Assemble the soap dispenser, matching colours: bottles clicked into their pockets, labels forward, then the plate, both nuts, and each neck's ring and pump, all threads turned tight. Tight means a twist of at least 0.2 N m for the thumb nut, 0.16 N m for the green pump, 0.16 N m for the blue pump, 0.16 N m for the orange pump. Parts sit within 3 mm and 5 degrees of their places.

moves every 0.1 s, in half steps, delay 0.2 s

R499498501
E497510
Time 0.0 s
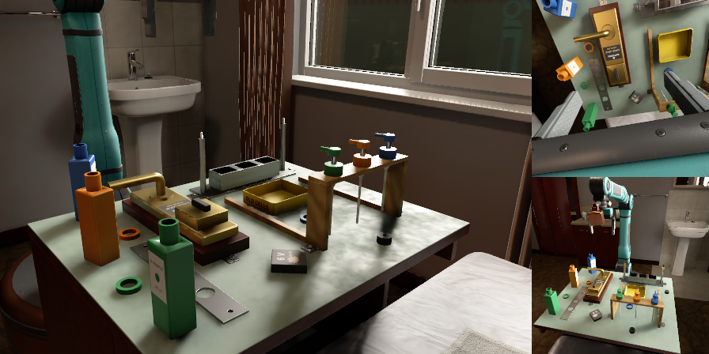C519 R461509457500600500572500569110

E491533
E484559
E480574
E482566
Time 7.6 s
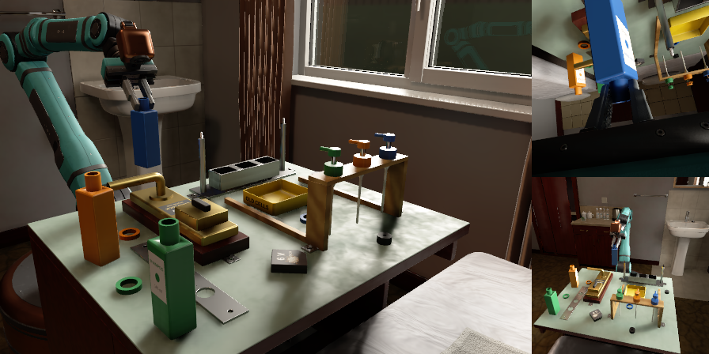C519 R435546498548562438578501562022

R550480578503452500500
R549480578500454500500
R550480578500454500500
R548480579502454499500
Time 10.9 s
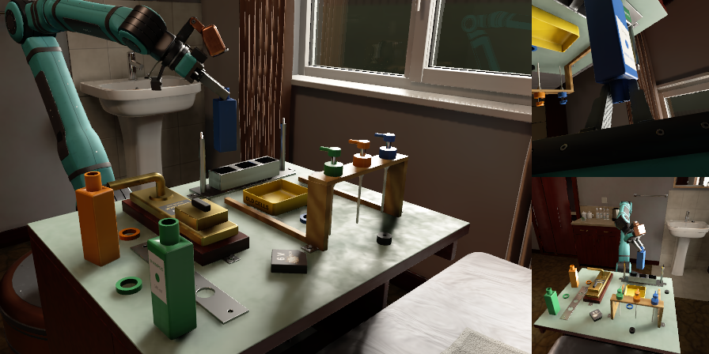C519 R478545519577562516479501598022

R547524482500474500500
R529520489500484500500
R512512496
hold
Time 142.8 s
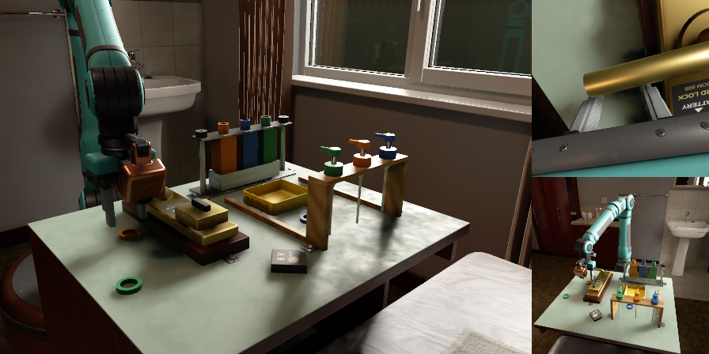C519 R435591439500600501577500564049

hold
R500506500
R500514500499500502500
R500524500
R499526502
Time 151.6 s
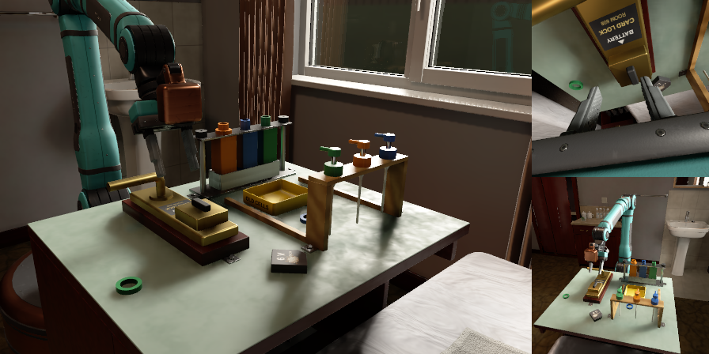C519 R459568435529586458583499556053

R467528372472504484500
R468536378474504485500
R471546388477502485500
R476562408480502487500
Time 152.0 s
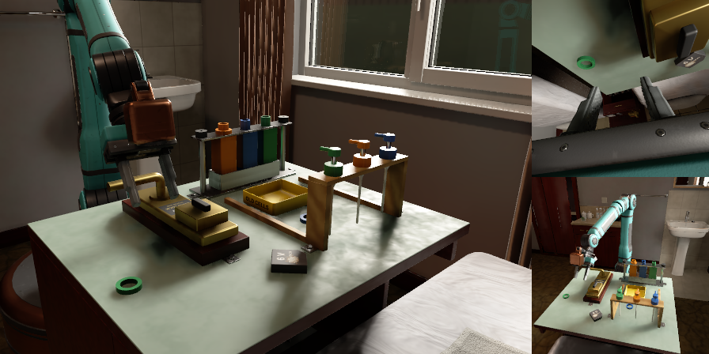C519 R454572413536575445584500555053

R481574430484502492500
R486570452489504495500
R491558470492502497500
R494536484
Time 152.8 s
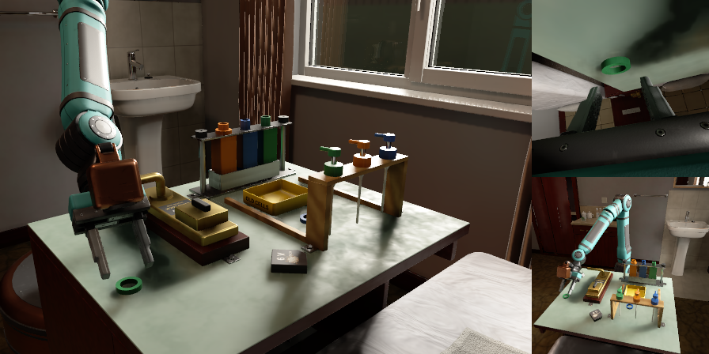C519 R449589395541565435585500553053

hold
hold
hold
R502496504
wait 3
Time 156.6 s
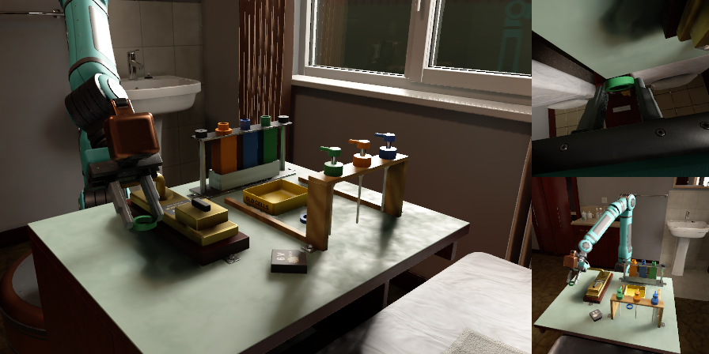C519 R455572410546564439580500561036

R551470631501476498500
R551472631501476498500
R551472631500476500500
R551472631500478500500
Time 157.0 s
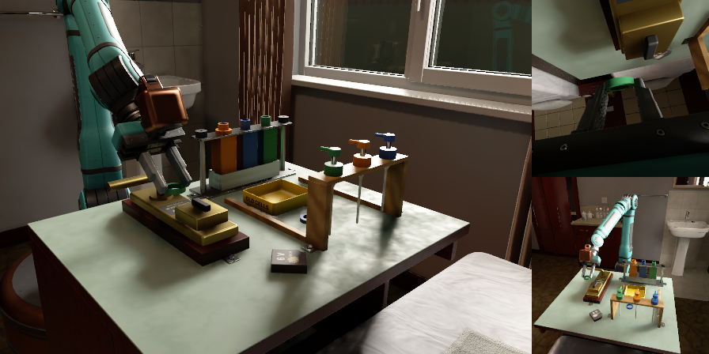C519 R464566432554564445571500570036

R551472631500478500500
R551472632501476499500
R551472632502476499500
R550472631502476499500
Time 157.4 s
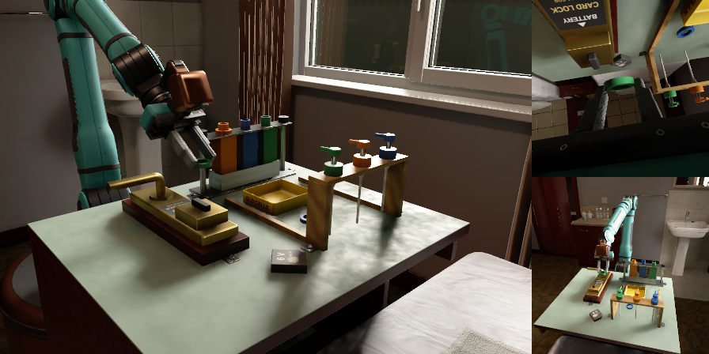C519 R472562454560564452562501578036

R550474632502476499500
R550472633502476499500
R550472634502476499500
R551472633502476499500
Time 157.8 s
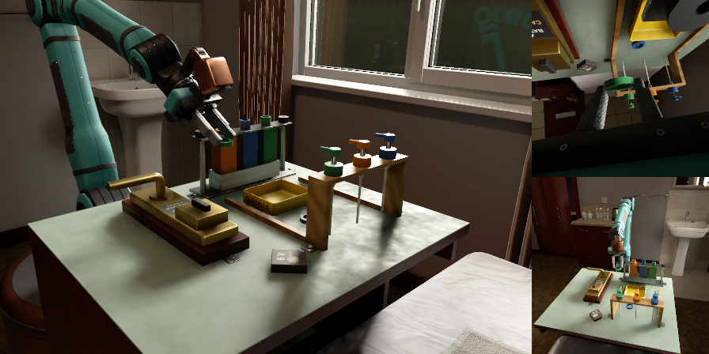C519 R481558475566564460551500586036

R550474632502476499500
R552476633502476499500
R552480635500476500500
R551486633501476497500
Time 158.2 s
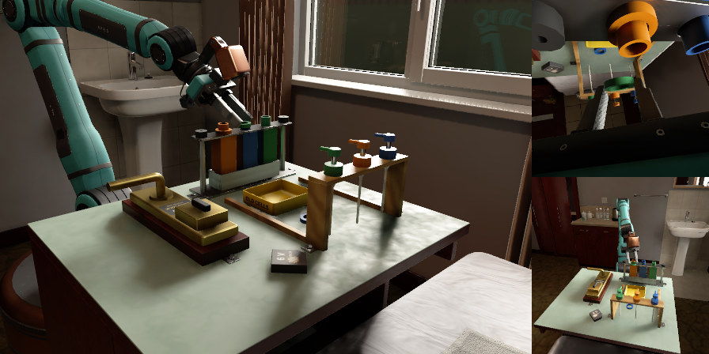C519 R489553497571564469540500592036

R547496625501478497500
R543506614502480499500
R532512586502484499500
R521514556
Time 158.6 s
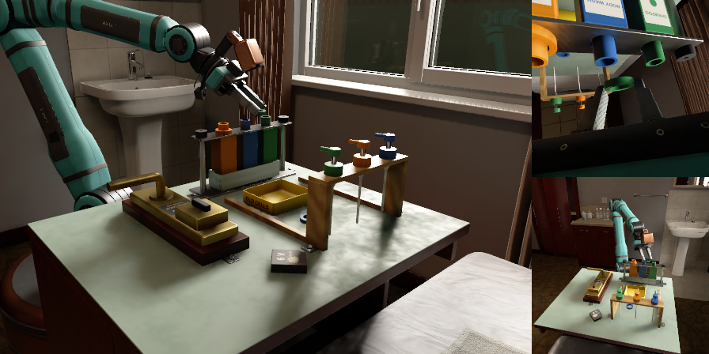C519 R497552518574563478528500596036

R512512530502494499500
hold
R501502506500498500500
hold
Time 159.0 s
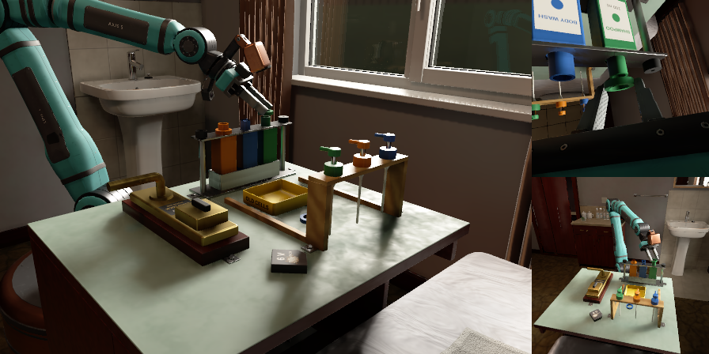C519 R500554525575563482524500597036

hold
R500498500
hold
R500500500500500502500
R500504500
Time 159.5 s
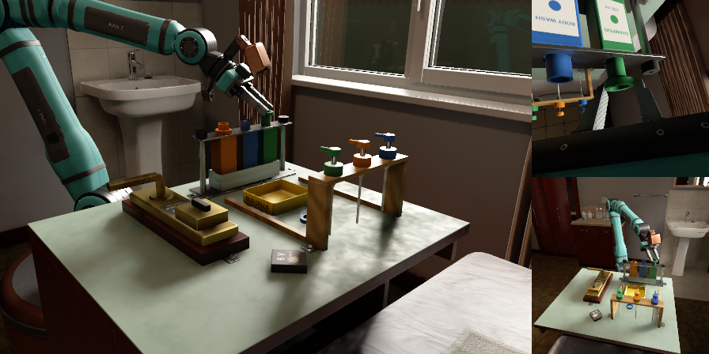C519 R500554525575563482523500597036

R498510500
R498512500
R498510500
hold
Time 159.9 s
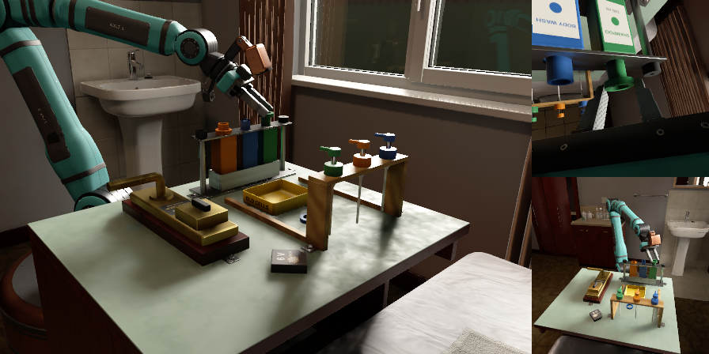C519 R500556525575564483523500597036

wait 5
R498500500
hold
hold
hold
R500504502
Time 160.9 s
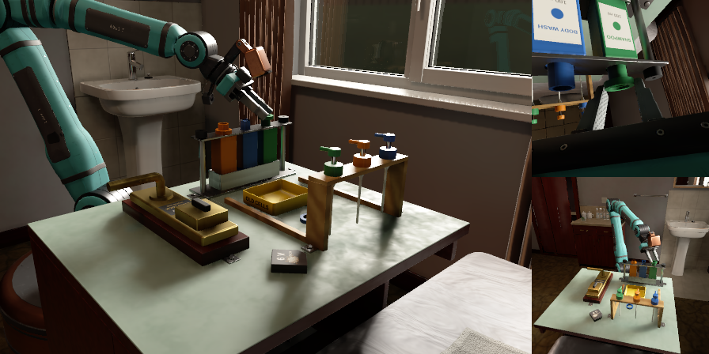C519 R500557525575564482523500597036

R500510502
R500518500
R498520500
R498518500
R499512502
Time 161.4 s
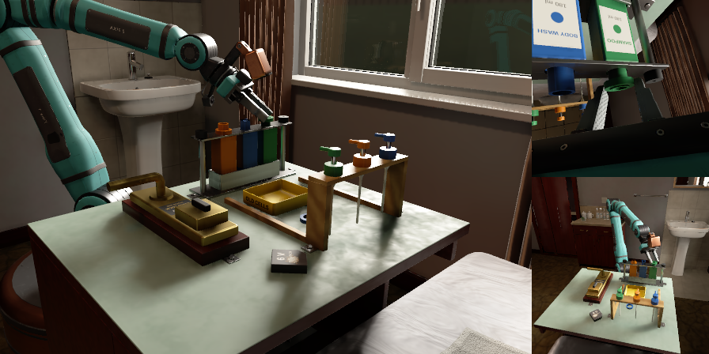C519 R500559525575564482523500597036

hold
hold
hold
R500500500500500500514
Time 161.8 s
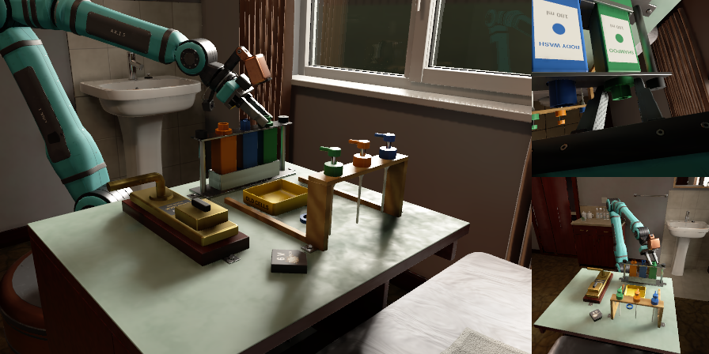C519 R500561525575564482523500597036

hold
hold
hold
hold
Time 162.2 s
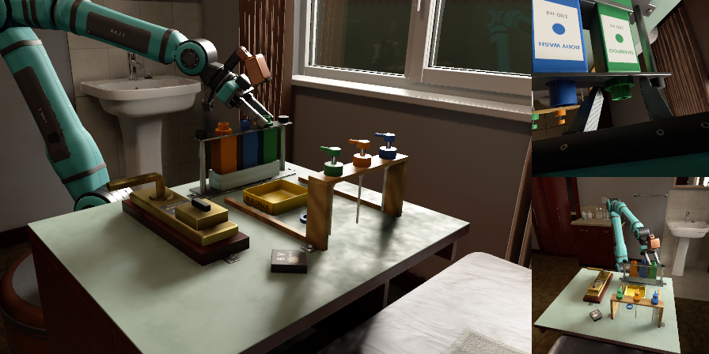C519 R500561525575564482523500597050

hold
R500486500
R501472498
R506454480
R513450460
R524464428500498500500
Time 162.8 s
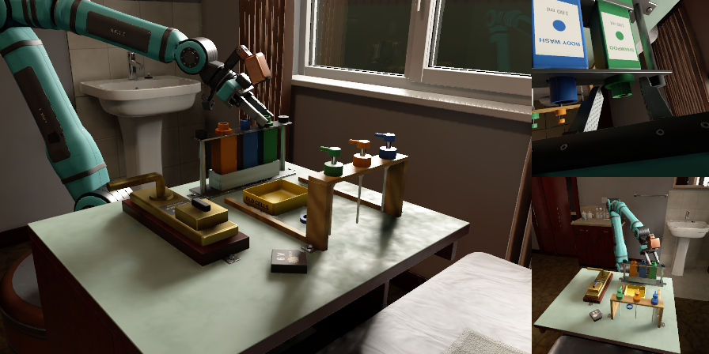C519 R500559525575564482523500597050

R533484404
R540504388500496500500
R541514382498496500503
R541518378
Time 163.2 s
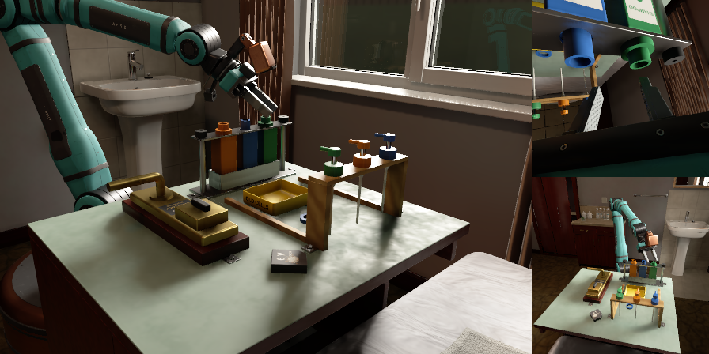C519 R504553512575564483522500598050

R540522379498498500500
R537532382500498500500
R537542390500496498500
R531562400
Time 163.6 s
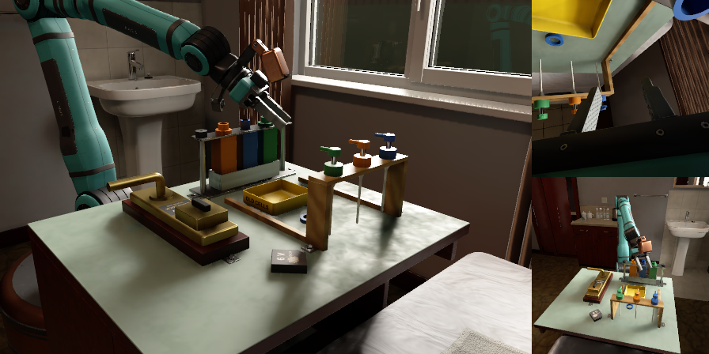C519 R511557492575565485520500598053

R529576409
R527590416498498500500
R526594422
R523594425
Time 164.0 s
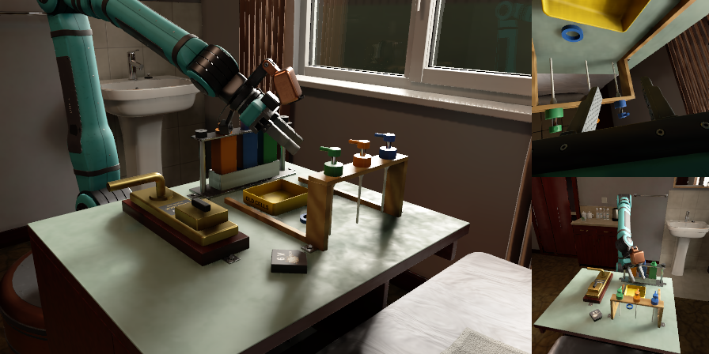C519 R517568475576564486518500598053

R520588431500498500500
R515572447
R512552463
R505526481
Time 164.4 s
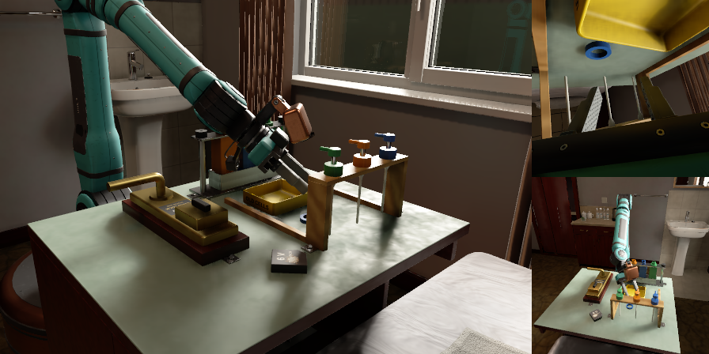C519 R521584462575564487517500599053

R501510492
hold
hold
hold
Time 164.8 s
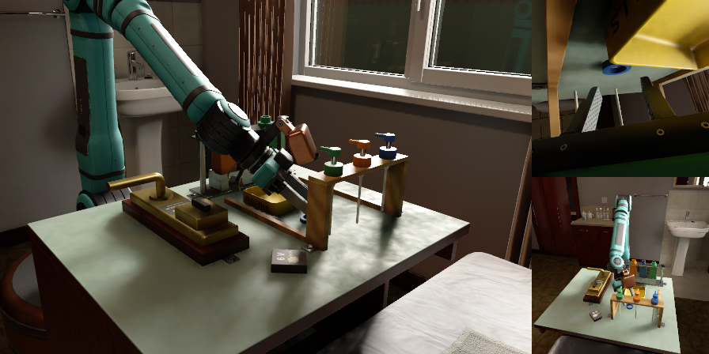C519 R522589459576564488516500599053

R500506502
R500514502
R498522502
R498526502
R498524502
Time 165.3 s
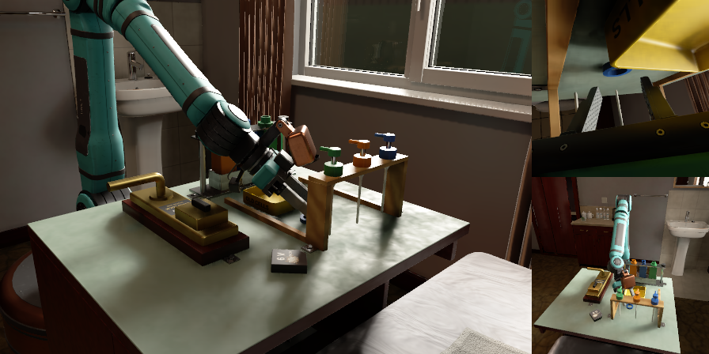C519 R523591459575564487517500599053

R500518500
hold
hold
hold
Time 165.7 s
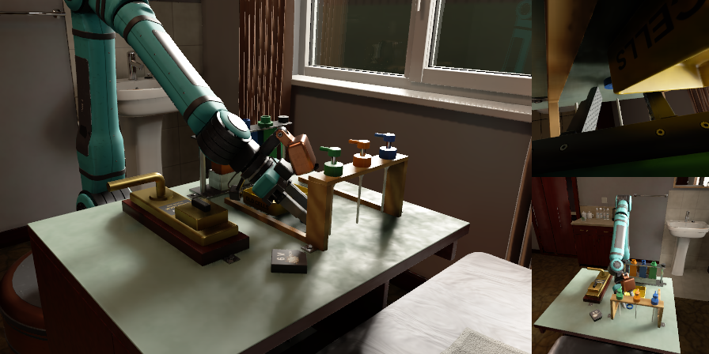C519 R523595459575564488516500599053

R498498502500500500460
R498498502500500500460
R498498502500500500460
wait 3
R498498500500500498460
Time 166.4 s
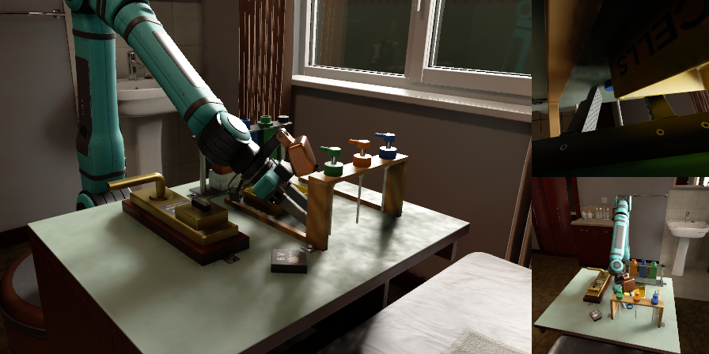C519 R523595459575564487516500599041

hold
hold
hold
hold
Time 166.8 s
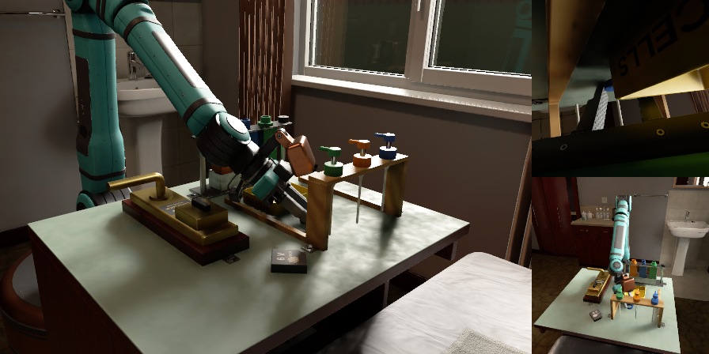C519 R522595459576564487516500599037

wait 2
R497484505
R494466511
R486434525500502500500
R476410538500504500500
R466390552500506500500
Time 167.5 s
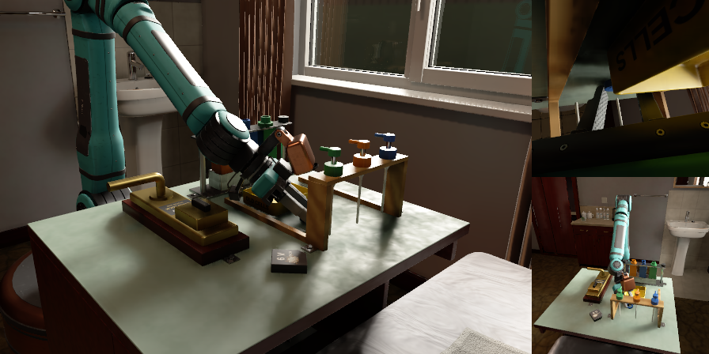C519 R522592460576564487517500599037

R460384562500506500500
R456386569500506500500
R451392575500508500500
R446406585500508500500
